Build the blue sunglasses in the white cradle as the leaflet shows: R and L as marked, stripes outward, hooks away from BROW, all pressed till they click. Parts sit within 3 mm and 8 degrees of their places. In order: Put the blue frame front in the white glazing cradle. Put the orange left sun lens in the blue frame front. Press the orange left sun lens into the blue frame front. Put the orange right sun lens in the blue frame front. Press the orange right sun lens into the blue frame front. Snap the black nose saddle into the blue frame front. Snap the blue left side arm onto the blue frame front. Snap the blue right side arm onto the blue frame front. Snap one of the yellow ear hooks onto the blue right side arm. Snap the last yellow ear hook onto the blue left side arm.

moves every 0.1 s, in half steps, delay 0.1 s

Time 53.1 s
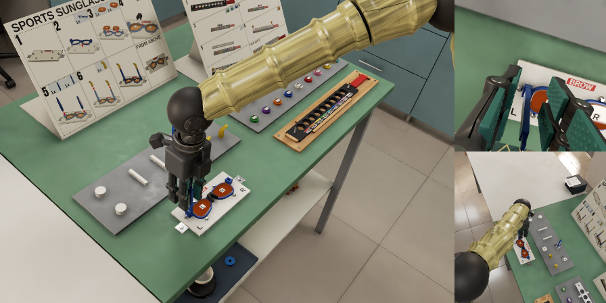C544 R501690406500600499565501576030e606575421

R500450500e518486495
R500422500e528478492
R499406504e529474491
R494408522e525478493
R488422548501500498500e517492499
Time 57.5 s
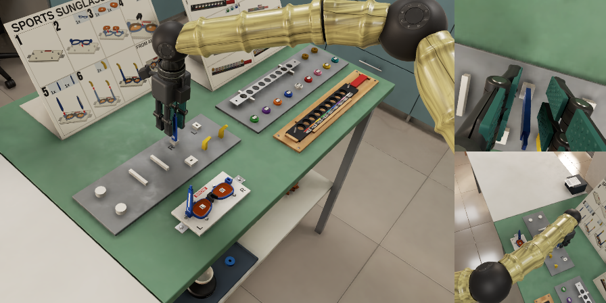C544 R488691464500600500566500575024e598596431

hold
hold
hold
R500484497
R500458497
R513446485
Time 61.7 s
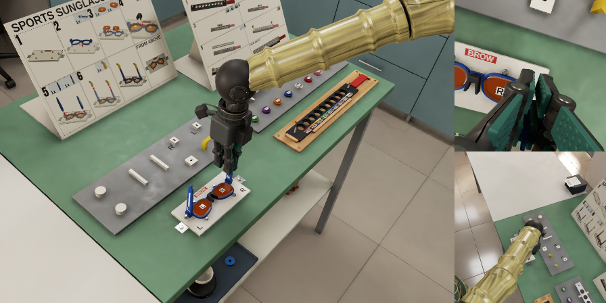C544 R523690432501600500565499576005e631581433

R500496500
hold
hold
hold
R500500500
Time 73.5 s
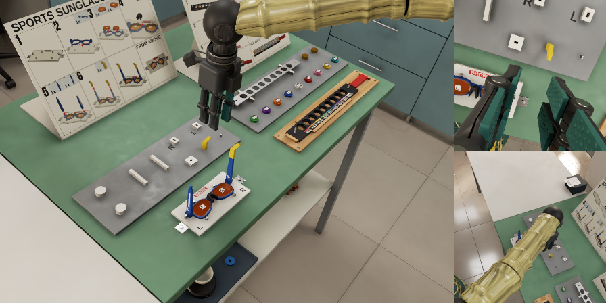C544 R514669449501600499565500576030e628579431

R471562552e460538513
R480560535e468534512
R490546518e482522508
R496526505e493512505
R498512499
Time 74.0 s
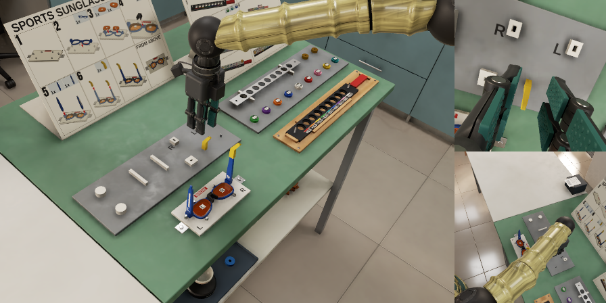C544 R507685461500600499564500577030e618589435

hold
hold
hold
hold
hold
R501518498
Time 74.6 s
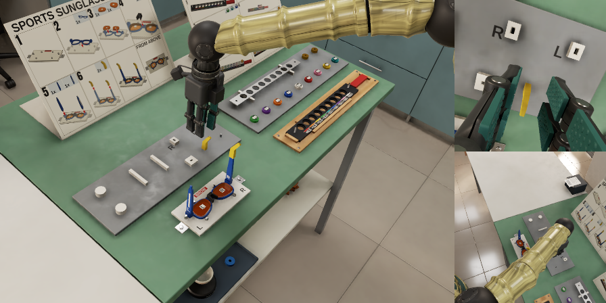C544 R507687461500600500564500577030e618589435

R501538498501502498500
R500546500501504498500
R498542499
R501528498e499514507
R501514498
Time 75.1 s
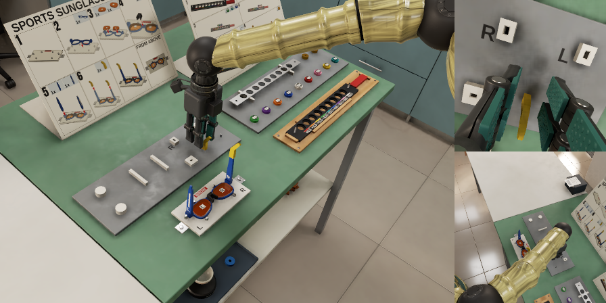C544 R507697461501600500565499576030e615592436

R501506498
hold
hold
hold
R500500500500502500470
hold
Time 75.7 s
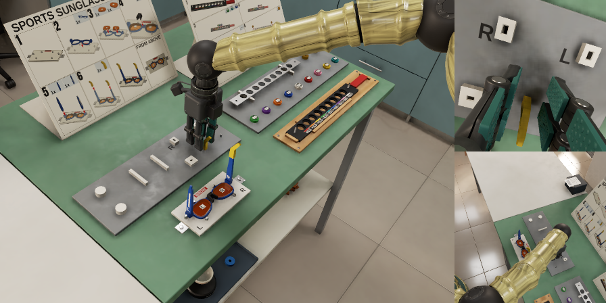C544 R507698461501600500565499576030e615593436

hold
hold
R500494497
R500470497
R500444494
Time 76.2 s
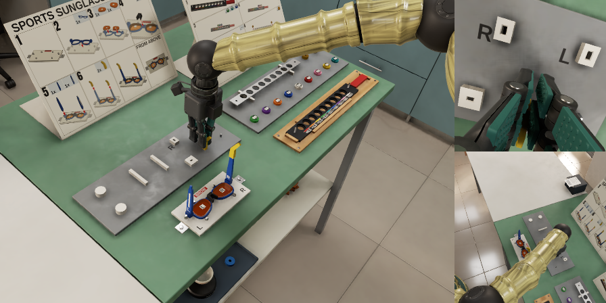C544 R507698461501600500566499575007e615593436

R495434469e513470488
R490442438500498500500e507468482
R486452422e500462476
R484458415e493464475
R484460412e490464475
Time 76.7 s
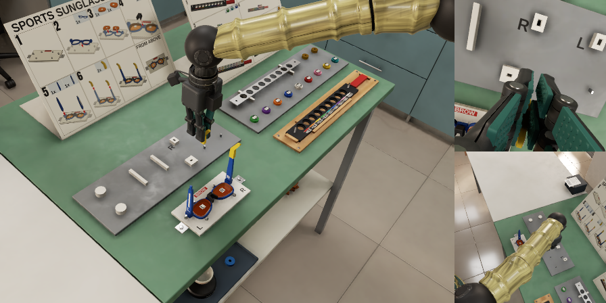C544 R505683449500600501566499576007e617584432

R485464410e488466474
R485464410e490468472
R485462410500498500500e487468470
R485460410e485466468
R486466413e482470471
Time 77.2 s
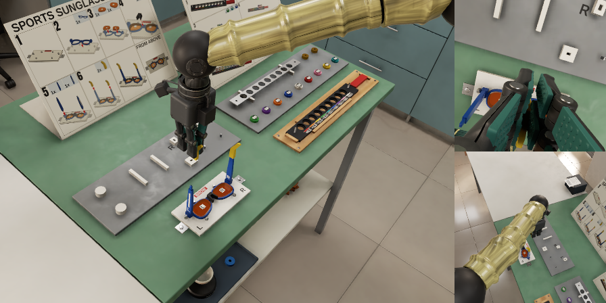C544 R501673425500600501565499576007e614574424

R487484430
R491504450
R494514473
R497512492
R501506498
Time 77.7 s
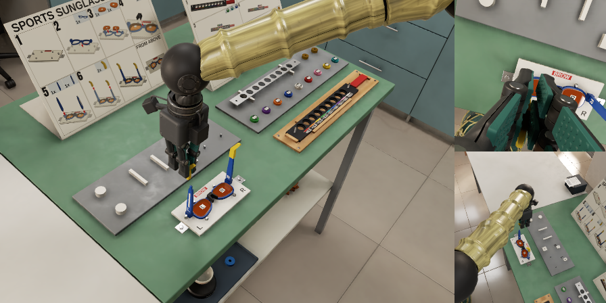C544 R498670408500600501565499576007e610569418

hold
hold
R500500500
R501500498
R509504492
R516506485
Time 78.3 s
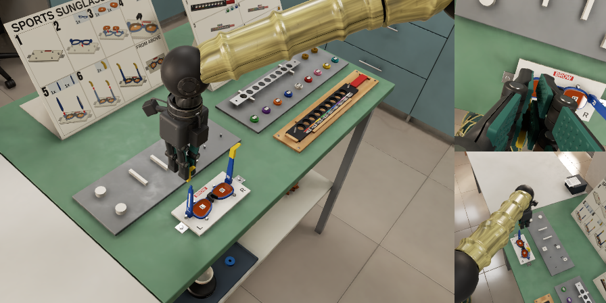C544 R498671408500600501565499576007e610569418

R511506488
R504506495
R500508500
R500508500
R500512497e498510506
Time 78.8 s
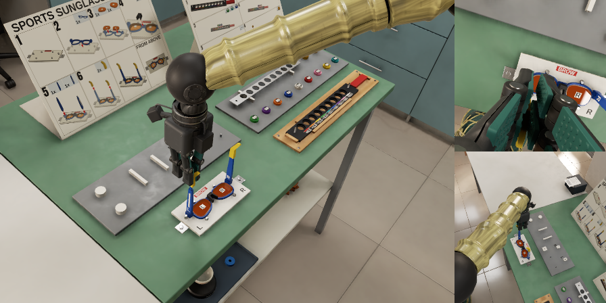C544 R500673406500600501565499576007e611568418

R500514497
R500512500
hold
hold
R500512500
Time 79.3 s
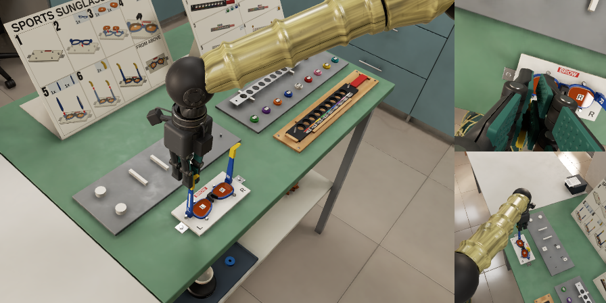C544 R500674406500600500565500576007e610570419

R500518500
R500522500
R500520500
hold
R502514501
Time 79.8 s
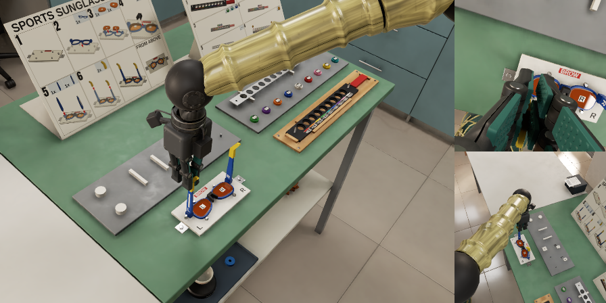C544 R500676406500600500565500576007e609570419

R502504501
R500496500
R500494500
hold
hold
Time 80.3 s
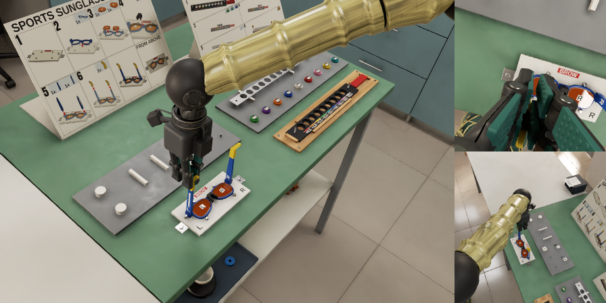C544 R500675406500600501565499576007e610570418

hold
R498502499
R500504497
hold
hold
R500500500500500500540
